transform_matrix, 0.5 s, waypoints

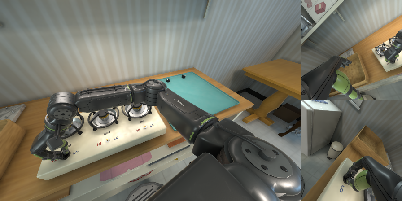R 390 173 954, -2 0 -100, 11 99 0, 6, tips 15 35 124, 24 56 125, 7 55 125, -10 43 56, -22 42 51. L 305 390 1288, 0 0 -100, -100 0 0, 96, tips 15 12 123, 21 -106 124, 4 -106 125, -13 -107 122, -28 -104 102. Base. Head -32 43. Camera 93 -40 1359, 62 -38 -68, -52 -85 0
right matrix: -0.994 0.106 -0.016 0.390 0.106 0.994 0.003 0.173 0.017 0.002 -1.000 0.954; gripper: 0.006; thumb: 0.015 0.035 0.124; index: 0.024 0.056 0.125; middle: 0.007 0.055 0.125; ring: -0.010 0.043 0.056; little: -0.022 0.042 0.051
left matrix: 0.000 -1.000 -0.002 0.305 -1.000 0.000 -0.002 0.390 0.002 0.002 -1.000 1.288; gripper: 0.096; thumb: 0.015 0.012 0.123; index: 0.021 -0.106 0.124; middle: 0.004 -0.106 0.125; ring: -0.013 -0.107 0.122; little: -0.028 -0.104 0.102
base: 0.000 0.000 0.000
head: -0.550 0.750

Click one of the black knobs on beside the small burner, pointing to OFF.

right matrix: -0.994 0.105 -0.015 0.390 0.105 0.994 0.010 0.174 0.016 0.008 -1.000 0.958; gripper: 0.000; index: 0.024 0.057 0.125; middle: 0.007 0.054 0.125; ring: -0.011 0.043 0.056
left matrix: 0.000 -1.000 -0.002 0.304 -1.000 0.000 -0.002 0.389 0.002 0.002 -1.000 1.288
